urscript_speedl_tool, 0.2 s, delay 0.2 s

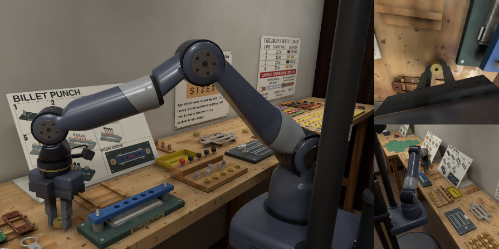R -275 398 626, 0 100 0, 95 0 -33, 28. Base. Camera 413, 1 26 97, 100 -3 0

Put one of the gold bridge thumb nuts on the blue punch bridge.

speedl(in_tool([0.001, -0.001, -0.031, 0.00, 0.00, 0.00]), a=5)
rq_move(255)
set_base([0.000, 0.000, 0.00])
